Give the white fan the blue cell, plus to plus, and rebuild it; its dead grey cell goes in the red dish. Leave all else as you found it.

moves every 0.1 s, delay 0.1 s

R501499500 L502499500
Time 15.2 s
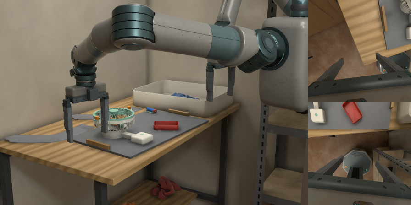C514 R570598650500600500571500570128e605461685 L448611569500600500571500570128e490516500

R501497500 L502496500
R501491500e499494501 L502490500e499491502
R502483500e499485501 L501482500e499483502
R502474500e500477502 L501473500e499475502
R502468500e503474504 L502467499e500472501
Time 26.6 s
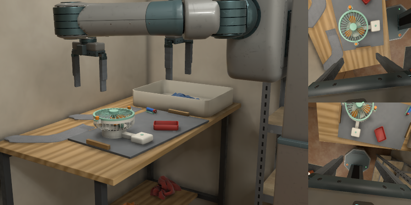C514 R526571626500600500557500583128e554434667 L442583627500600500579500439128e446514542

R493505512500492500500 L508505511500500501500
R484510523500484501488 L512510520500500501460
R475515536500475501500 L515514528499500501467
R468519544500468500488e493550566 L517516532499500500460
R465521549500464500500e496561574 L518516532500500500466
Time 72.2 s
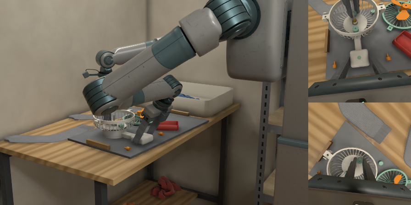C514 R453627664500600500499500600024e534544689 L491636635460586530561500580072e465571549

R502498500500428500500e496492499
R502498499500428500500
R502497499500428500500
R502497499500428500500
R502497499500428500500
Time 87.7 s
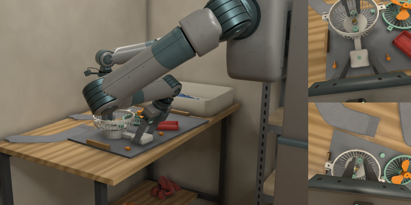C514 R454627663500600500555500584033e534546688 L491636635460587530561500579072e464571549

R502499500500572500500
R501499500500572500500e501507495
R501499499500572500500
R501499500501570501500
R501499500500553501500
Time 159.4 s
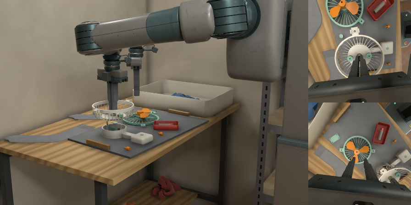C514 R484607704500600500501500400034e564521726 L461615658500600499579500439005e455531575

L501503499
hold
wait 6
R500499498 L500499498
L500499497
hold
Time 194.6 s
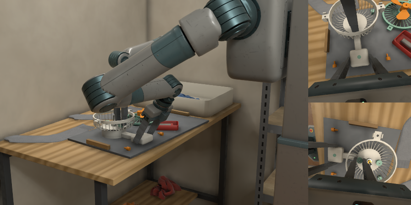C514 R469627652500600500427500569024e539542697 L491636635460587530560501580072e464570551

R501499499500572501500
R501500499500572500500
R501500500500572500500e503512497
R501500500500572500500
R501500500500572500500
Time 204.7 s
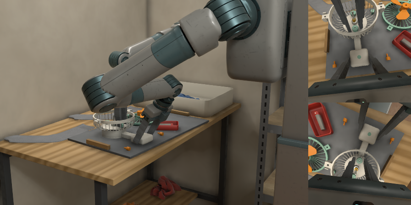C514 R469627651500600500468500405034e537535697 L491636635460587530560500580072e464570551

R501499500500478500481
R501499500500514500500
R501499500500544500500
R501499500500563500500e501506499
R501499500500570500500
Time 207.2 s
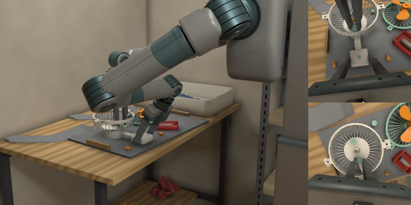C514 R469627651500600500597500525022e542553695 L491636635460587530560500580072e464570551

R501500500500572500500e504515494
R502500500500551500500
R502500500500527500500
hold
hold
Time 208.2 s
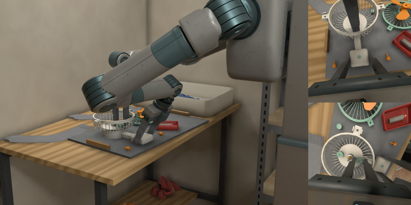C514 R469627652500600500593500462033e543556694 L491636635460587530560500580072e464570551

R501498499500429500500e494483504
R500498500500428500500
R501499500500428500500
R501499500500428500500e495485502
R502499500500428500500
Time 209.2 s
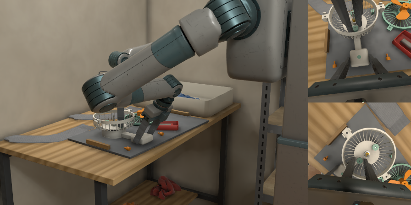C514 R469627652500600500485500599033e540545697 L491636635460587530560500580072e464570551

R501498499500428500500e497490500
R501499500500428500500
R501499500500428500500e496489499
R501499500500428500500
R501499500500428500500
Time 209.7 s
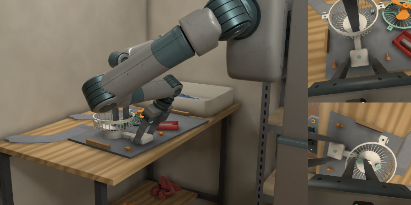C514 R469627651500600500407500535033e538540697 L491636635460587530560500580072e464569551

R502499500500428500500e497493499
R501499500500428501500
R501499500500428501500
R501499500500428500500e497492499
R501499500500432500500
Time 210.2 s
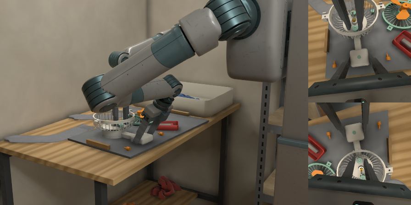C514 R469627651500600500431500428033e537536697 L491636635460587530560500580072e464569551

R501499500500451500500
R501498500500478500481
R502499500500514500500
R502499500500544500500e501504499
R501499499500563500500
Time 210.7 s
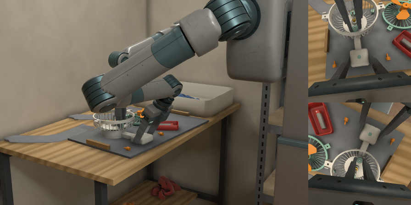C514 R469627652500600500447500415023e537535697 L491636635460587530560500580072e464570551

R501499499500570500500
R501499499500572500500e502508499
R501499500500572500500
R501499500500572500500
R501499500500572500500
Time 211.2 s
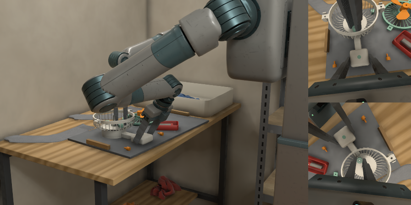C514 R469627652500600500400500503023e538538697 L491636635460587530560500580072e464570551

R501499500500572500500e503509499
R501499500500573500500
R501499500500564500500
R501499500500550500500
R501499500500536501500
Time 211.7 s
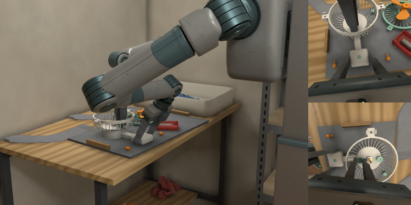C514 R469627652500600500441500581023e539542697 L491636635460587530560500580072e464569551

R501499500500528501500e500503499
R501499500500525500500
R501499500500525500500
R501499499500525500500
R501499499500525500500
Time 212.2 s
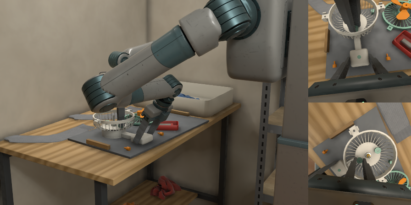C514 R469627652500600500480500598023e539543697 L491636635460587530560500580072e464569551

R501499499500525500500
R501499500500525500500
R502499500500525500500
R502499500500525501500e501503500
R502499500500525501500
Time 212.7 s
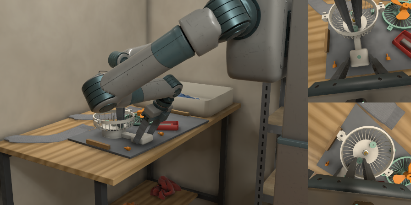C514 R469627652500600500517500599023e540546696 L491636635460587530560500580072e464569551

R502499499500525500500
R501499499500522500500
R501499499500517500500
R501499499499512500500
R501499500500497500500
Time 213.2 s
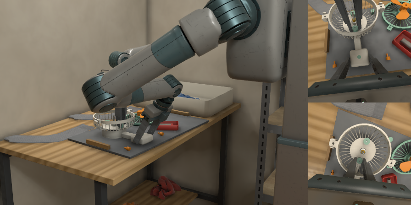C514 R469627652500600500546500589023e540547696 L491636635460587530560500580072e464570551

hold
hold
hold
hold
R501499500500499500511 L501499500500500500518
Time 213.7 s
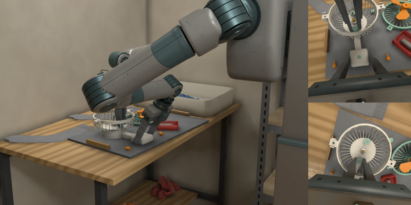C514 R469627652500600500543500590022e540547696 L491636635460587530560500580072e464570551

R501498500 L501497499
R501491500 L503488498
R502482500500498500500 L505476496500501500500
R502469501500494500500 L507460492499503499500e489481501
R503461505500488500500 L507450487498507498489e482470496
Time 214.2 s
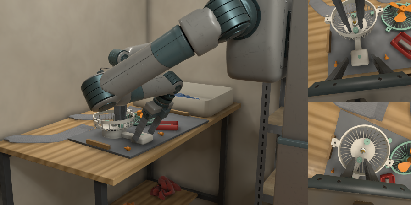C514 R469622652500600500540500592033e540545697 L492630634461587530561500579090e462567551

R507464519500482500500 L498452480494520494500
R513473537500478500504 L488463472489532491491
R518485551500477500500e525485534 L479474468485541489500
R520492557500477500500e529488535 L476480467482545489492
R521497559500477500500e531491533 L475484468481546491500
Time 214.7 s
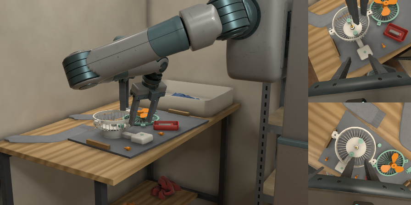C514 R473612664500600500515500599037e545538706 L488616624481594529586502551062e452549539

R521499560500477500504e532493531 L475486469480546493493
R521499561500478500500e531494528 L476489471479545496500
R521499560500478500500e531493526 L476491472478545499494
R521499560500478500500 L476493474478546502500
R520501559500478500503 L475495475478546505494
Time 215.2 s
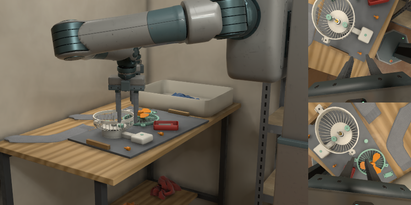C514 R482612692499600500478500598041e562533722 L476611611499600501598501479049e447525532

R518509550500481500500 L474496477479546508500
R514517539501485500500 L473497479481546511494
R509522523501491500500 L472497481483546514500
R505520511 L472496482485545516496
R502513503 L473496484487543517500
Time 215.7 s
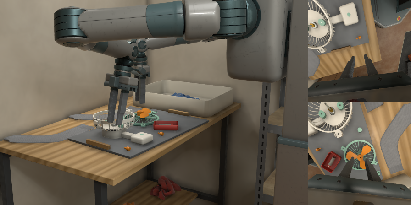C514 R487618708500600500459500591044e570536726 L464610602476595482562500422033e446518541

R501506500 L475496487490539517500
L481497491493531514500
L487497494496522510500
L493498497498513506500
L497499498499506503497
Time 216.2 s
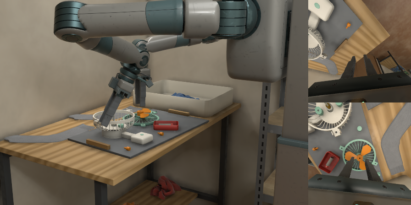C514 R487620708500600500459500591044e570537726 L456609598453587488525500403033e446515542

hold
hold
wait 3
R501506500
R501512501 L501499500
R502517501
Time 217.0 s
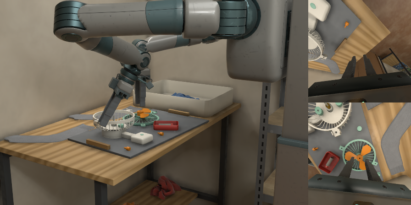C514 R487621708500600500459500591044e570537726 L456609598451586488522499402030e446515542

R501516500
R501515499
R501513499
R501508500
hold
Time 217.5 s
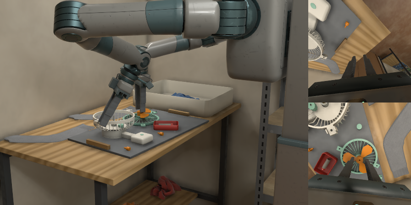C514 R488628708500600500459500591044e569541725 L456609598451586488522499402030e446515542

hold
R501500499
R501499499500499500460
R501499499500499500460
R501499499500500500467
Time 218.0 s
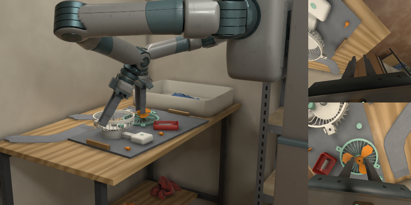C514 R488629708500600500459500591033e569541724 L456609598451586488522499402030e446515542

hold
hold
hold
hold
R501490500e497492501
R501479500500498500500 Le500498502
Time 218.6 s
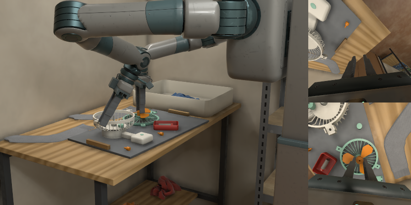C514 R488629708500600500459500591029e569541724 L456609598451586488522499402030e446515542

R500464500500491500500
R501454498500482500500
R498449494500472500500
R494450486500463500500
R487464472500456499500
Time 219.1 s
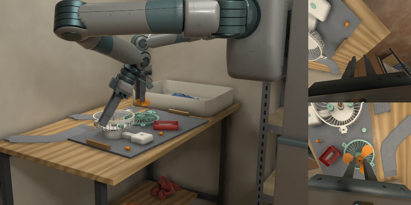C514 R487611706499600500434499575029e569530727 L456609598451586488522499402030e446514542

R481480460500452499500
R477493451500450499500
R475498449500450500500e464497475
R475499448500449501500
R475499449500449501500
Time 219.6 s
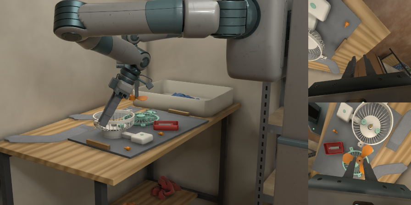C514 R478606690500600500402500520029e558528721 L455609598451586488522499402030e446514542

R476499448500449501500
R475499448500449501500
R475499449500450501500
R476499451500452500500e468498464
R480502458500459500500
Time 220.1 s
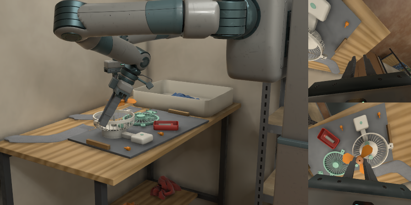C514 R467606668500600500415500448029e544528708 L455609598451586488522499402030e446514542

R485506467500468501500
R492511480500480501500
R497514491500490501500
R500511498
hold
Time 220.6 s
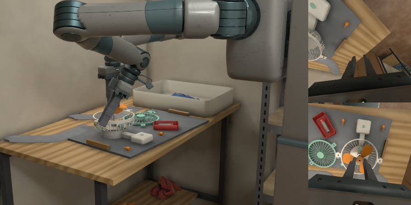C514 R461610657500600500439500420029e535529698 L455609598451586489522499402030e446515542

hold
hold
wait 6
R501503501
R500507502
R500510502
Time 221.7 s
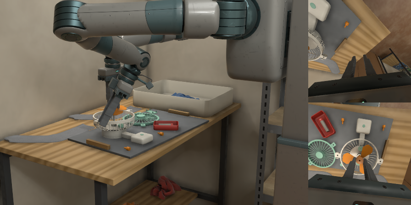C514 R461611657500600500440500420029e535530697 L455609598451586489522499402030e446515542

R500509501
R501508500
R501507500
R502505500
R502505500
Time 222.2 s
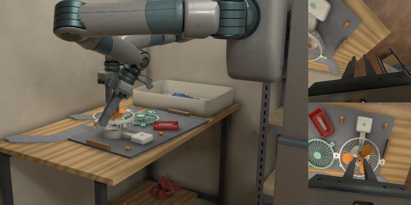C514 R461615658499600500440500420029e535532697 L455609598451586489522500402030e446514542

hold
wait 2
R502501500
R502500500500499500510
R502500500500499500509
hold
